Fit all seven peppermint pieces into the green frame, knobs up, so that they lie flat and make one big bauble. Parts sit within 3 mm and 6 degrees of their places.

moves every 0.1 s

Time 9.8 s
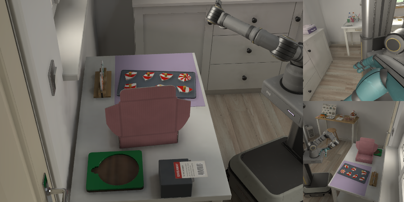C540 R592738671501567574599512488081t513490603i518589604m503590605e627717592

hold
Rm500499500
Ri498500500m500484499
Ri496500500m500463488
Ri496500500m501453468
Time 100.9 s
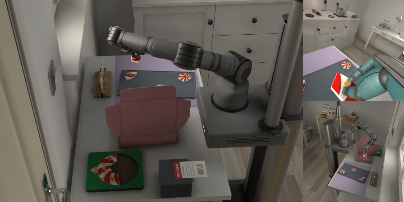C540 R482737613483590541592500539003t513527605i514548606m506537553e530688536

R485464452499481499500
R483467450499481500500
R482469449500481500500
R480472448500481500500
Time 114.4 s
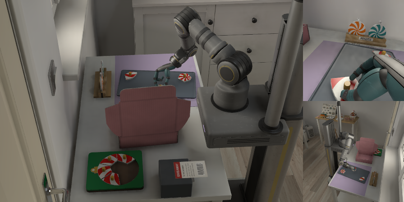C540 R508795635486581443403500525014t513521605i513558605m505537562e534697611

hold
hold
Rt500506500i500495500
hold
Rt500506500i500494500
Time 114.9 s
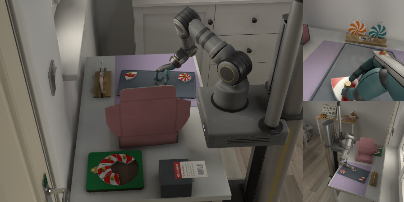C540 R508795635486581443403500525007t513525605i513554606m505537562e533697611

Rt500506500i501494500
Rt500506500i501494500
Rt500504500i501494500
Rt500504498i500496498
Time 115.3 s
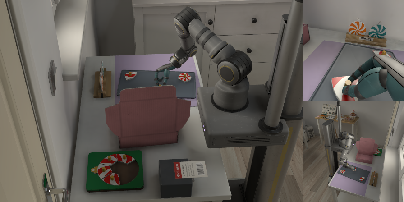C540 R508795635486581443403500525003t513528606i513550606m505537562e534697611

Rt500508497i501492497m500500497
Rt501510496i502491496
Rt501511497i502490497
Rm500500497
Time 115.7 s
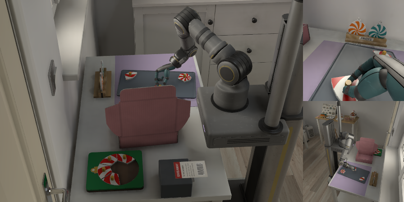C540 R508795635486581443403500525002t513529605i514550606m505537560e533697611

Rt501510497
R499496499m500500497
R499489499
R496479496499500500500m500500497
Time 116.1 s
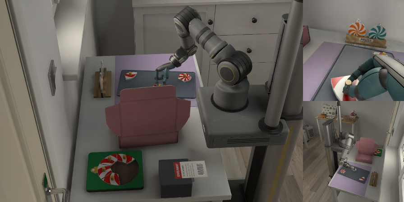C540 R508793635486581443403500525002t513529605i514550606m505537556e534696610

R493469492498501501500
R488459486497502501500
R483452480496503501500m500500498
R478448474494503501500
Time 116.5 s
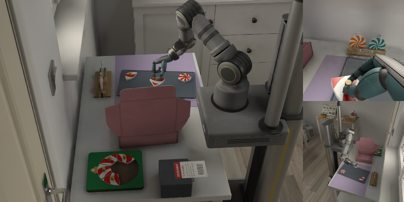C540 R503778630483579440404500528002t513529605i514550606m505537554e535686603

R474448470493504502500
R473450468493504503500
R472452466493504503500
R471453465492504503500
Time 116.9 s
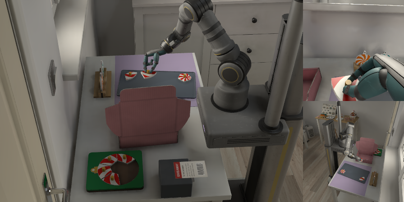C540 R494760618477573435405500532002t513529605i514550606m505537553e541673591

R469454464492505503500
R469455463492505503500
R469457462492505503500
R469458462492505503500t502509497m500501499
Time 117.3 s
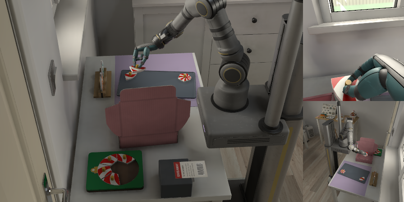C540 R482744604471565430408500538002t513529605i514550606m505537553e550664581

R469459460492504503500
R470460458492504503500
R471461456493504504500
R472464453493503504500
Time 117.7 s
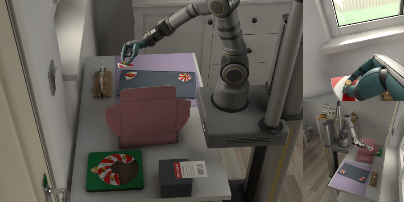C540 R472729589465557426410500543002t513529605i514550606m505538552e560659574

R474466450494502503500
R476470448494501503500
R477472445495501503500
R480476443495500503500
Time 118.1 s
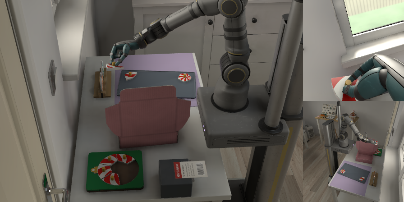C540 R463719569462551423410500544002t513529605i514550606m505538552e567658571

R482480440496499502500
R486485438496498501500
R488490437497497501500
R492494436498496501500
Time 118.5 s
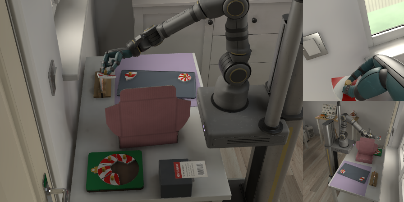C540 R458713547463547420409500542002t513529605i514550606m505538552e569657569

R494499436499495501500
R497504435500495500500
R499509436501494500500
R502514437502494499500
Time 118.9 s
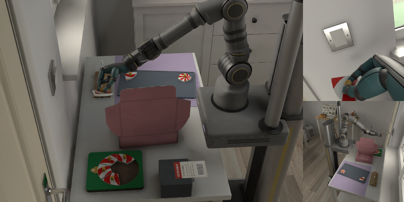C540 R457715523469547418407500536002t513529605i514550606m505538552e565658566

R504521439504495499500
R506530444505496498500
R509538450507497498500
R512547461508499497500
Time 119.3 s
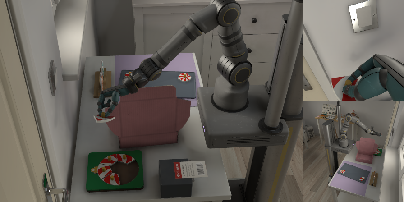C540 R460726503474553420405500531002t513529605i514550606m505538552e559660560

R514554472510500496500
R515558484512502496500e488512466
R516561493512503496500
R517561499512503496500
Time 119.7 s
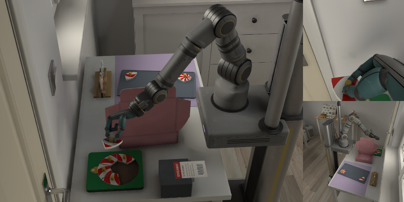C540 R466748497475565428406500533002t513529605i514550606m505538552e554664549

R516562504512503496500
R515562505512503496500
R515563505511504496500
R513559504510504496500
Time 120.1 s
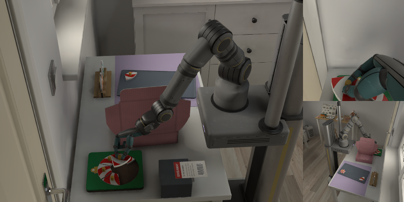C540 R472771499476576439407500537002t513529605i514550606m505538552e550671536

R511553504508503497500e492529466
R508543503506502497500e493527473
R505533502t503510497
R502522501
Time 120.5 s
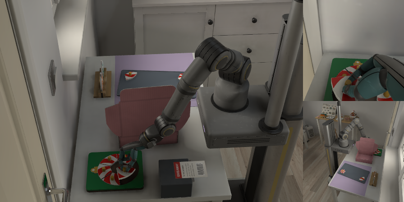C540 R475786500477581445408500539002t514529605i514550606m505538552e547681526

R500511501
R500503501500500500500
R500500501
hold
Rt500510497
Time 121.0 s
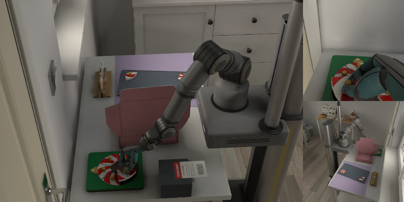C540 R475788500477581446408500539002t515529605i514550606m505538552e546683525

hold
hold
R500499501
hold
hold
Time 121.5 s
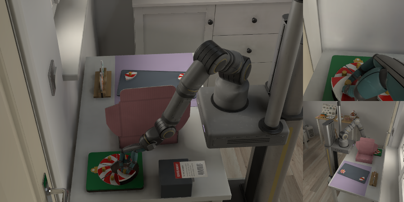C540 R475788500477581446408500539002t514529605i514550606m505538552e546683525

R502501505501499501500
R503502507501498502500
R503504508
R502505506
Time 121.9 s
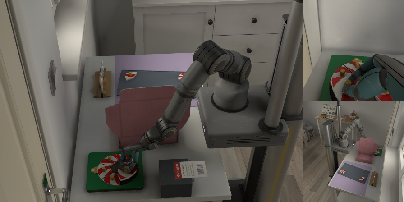C540 R475789501477581446407498537002t514529605i514550606m505538552e545683525

R502505504
R501504503
R500502502
hold
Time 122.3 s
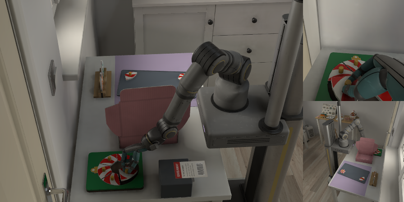C540 R476791502477581446407498537002t514529605i514550606m505538552e544684525

hold
hold
R499500501500499500500
R499501501500498501500
R500503501
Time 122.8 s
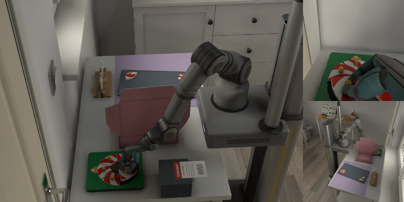C540 R476791502477581446407497536002t514529605i514550606m505538552e544684525

R500504500
R500505500
R500505501
R500505501
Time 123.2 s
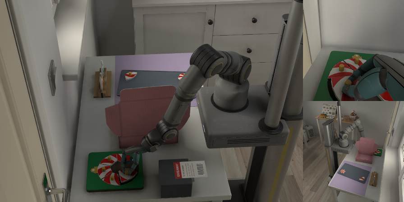C540 R476793502477581446407497536002t514529605i514550606m505538552e543686524

R500505500
R498504496500502500500
R498503493500503500500
R498501493500503500500
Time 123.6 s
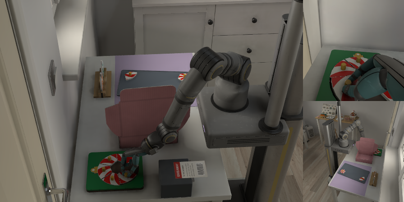C540 R475794501476581446407497538002t514529605i514550606m505538552e543687523

hold
hold
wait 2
R499500501
R499500500501501500500
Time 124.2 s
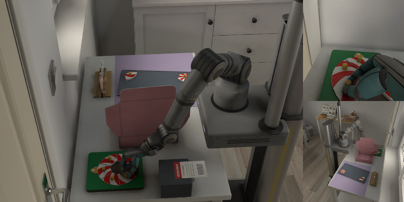C540 R475795500475581447408497539002t514529605i514550606m505538552e544688522

R499501500
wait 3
Rt500505499i500495498
Rt499500500i500499500
Rt500499500i500501500
Rt500498500i500502500
Rt500498500i500502500
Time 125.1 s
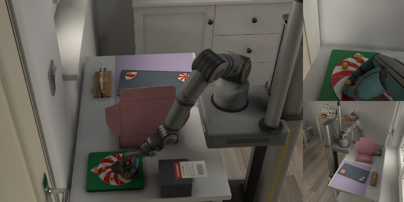C540 R475795500475581448408497539005t514527605i514552606m505538552e544688521

Rt500497500i500503500
Rt499492500i500506500m500499504
Rt498491500m500500504
Rt498492499m500498506
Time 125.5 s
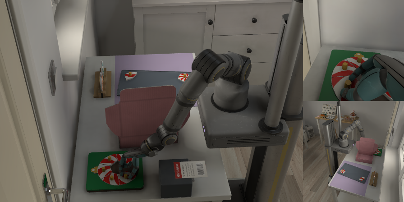C540 R475795500475581448408497539013t514521605i514557606m505538556e544688521

Rt498494499i499501499m500499506
Rt498496500m500500505
Rt498497500m500500502
R500497501499500499500t498498500m500500502
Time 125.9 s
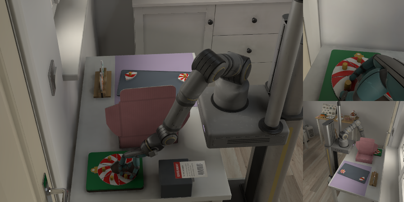C540 R475795500475581448408497539017t513518604i513558605m505536561e544688521

R500491501499500498500t498499500
R499484501499500497500t499501500
R499477501t500503501
R495470504500501498500t501504501
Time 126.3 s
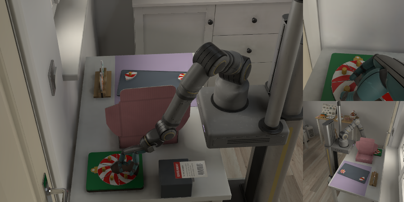C540 R475789500477582447408500539016t512519604i513558605m505536562e545684524

R488463508502503498500
R479456512504506498500
R473451516506508497500
R470449518507509497500
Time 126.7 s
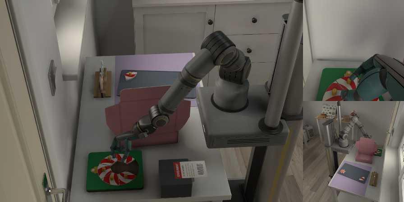C540 R468774505476585453411500546013t513521605i513558605m505536562e551676528

R468448519507509496500
R467447518506509496500e522507482
R466447519507509496500e513511483
R466448522507510496500
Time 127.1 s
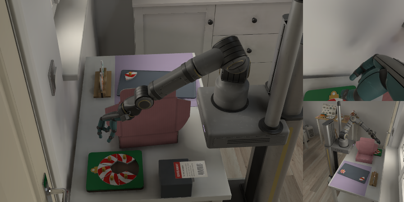C540 R456755511476590463417501555013t513521605i513558605m505536562e559677523

R466449525507511496500
R468453529506512496500
R469457536505513496500
R472465543504514497500
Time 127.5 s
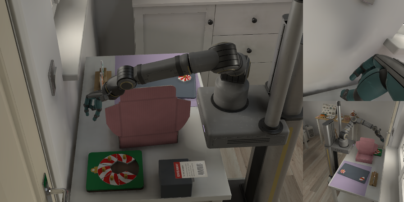C540 R444738522476593473426500567013t513521605i513558605m505536562e555681521

R476474552502516498500
R483486557500516500500
R491499561499516502500
R499511562498515503500
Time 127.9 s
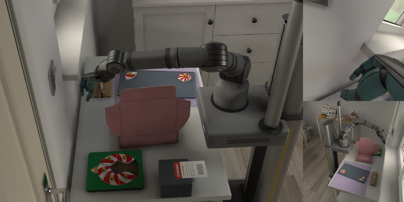C540 R439734542471593478441500581013t513521605i513558605m505536562e548682524

R504520561497515504500
R509525559497513505500
R512528557497512506500
R516528556498510505500
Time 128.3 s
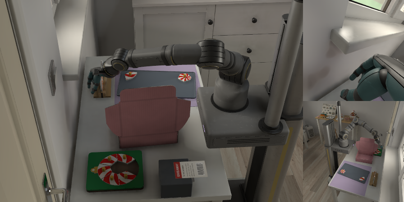C540 R441743563462590480454500589013t513521605i513558605m505536562e545681527

R518527556498508504500
R520526556499507504500
R521526556499506504500
R522526556499506503500
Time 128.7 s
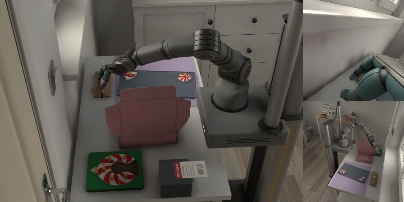C540 R448753583456588482462500593013t513521605i513558605m505536562e542677534

R523525556499505502500
R523524555499504502500
R523523554499503502500
R523522553499503502500
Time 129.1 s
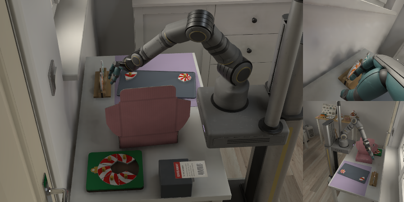C540 R456762603453587483467500594013t513521605i513558605m505536562e539670553

R524521552499503502500
R525520552499503502500
R525521553
R526521554499502501500
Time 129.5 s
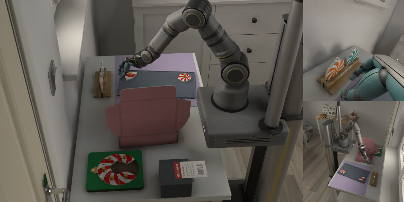C540 R465769622451585484470500595013t513521605i513558605m505536562e538669574

R527522555499502501500
R528522555499502501500
R528522555500502501500
R528522555500502501500
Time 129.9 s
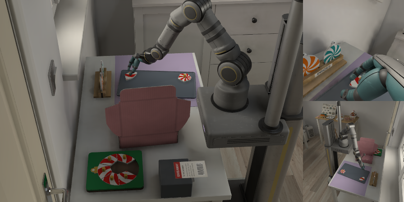C540 R474777641449585485472500596013t513521605i513558605m505536562e540673592

R528521555
R527520552499501501500
R525517546
R520514537500500501500
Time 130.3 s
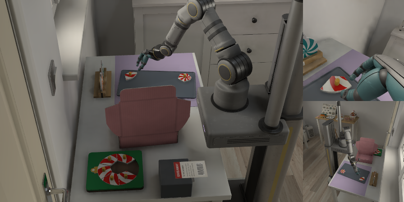C540 R484784659448584485473501596013t513521605i513558605m505536562e545680607

R515511528
R510507518
R505503509
hold
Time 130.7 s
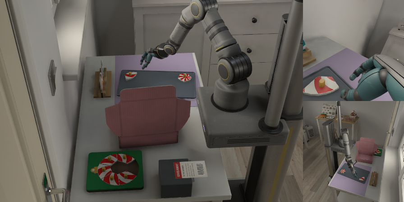C540 R487787665448584485472500596013t513521605i513558605m505536562e549684613

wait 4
R499500499
hold
hold
hold
R493502498
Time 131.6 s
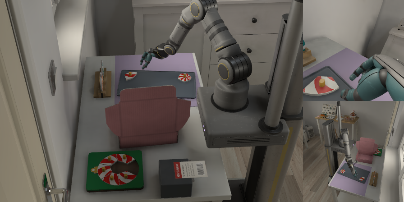C540 R487787665448584485473500596013t513521605i513558605m505536562e548684613

R485505496
R474512492
R468517490
R470517491
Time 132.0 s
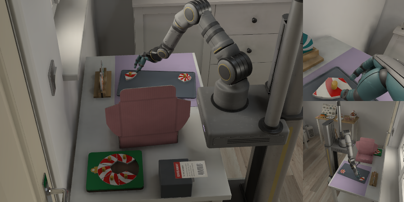C540 R478791662448584485472500596013t513521605i513558605m505536562e543688612

R477514494
R486510496
R491508497
hold
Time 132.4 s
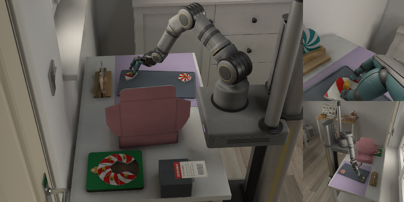C540 R473795661448584485472500596013t513521605i513558605m505536562e537692611

R497502499
hold
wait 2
Rt500506500i500497501
hold
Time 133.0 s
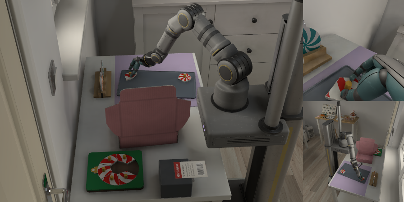C540 R472795661448584485472500596012t513522605i513557605m505536562e537693611

Ri500495500
Rt500506500i501493500
Rt500506500i501493500
Rt500501500i501494500
